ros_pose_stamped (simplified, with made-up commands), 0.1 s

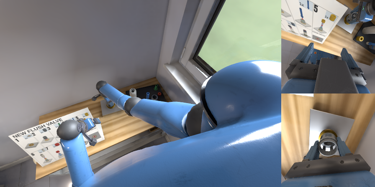R 617 -37 75, 0 0 -100, 98 19 0, 56. L 402 116 260, 33 -10 -94, 9 -99 14, 94. Base. Camera 90 -34 900, 48 -27 -83, -50 -87 0
right_pose: {position: {x: 0.6171, y: -0.0369, z: 0.0746}, orientation: {x: 0.635, y: 0.773, z: 0.001, w: 0.000}}
right_gripper: {position: 0.0561}
left_pose: {position: {x: 0.4019, y: 0.1158, z: 0.2597}, orientation: {x: 0.983, y: 0.056, z: 0.164, w: 0.061}}
left_gripper: {position: 0.0940}
base: {forward: 0.0000, left: 0.0000, turn_left: 0.000}

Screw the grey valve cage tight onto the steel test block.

right_pose: {position: {x: 0.6165, y: -0.0379, z: 0.0704}, orientation: {x: 0.792, y: 0.610, z: 0.001, w: 0.000}}
right_gripper: {position: 0.0520}
left_pose: {position: {x: 0.4029, y: 0.1155, z: 0.2593}, orientation: {x: 0.983, y: 0.056, z: 0.164, w: 0.061}}
base: {forward: 0.0001, left: -0.0001, turn_left: 0.000}
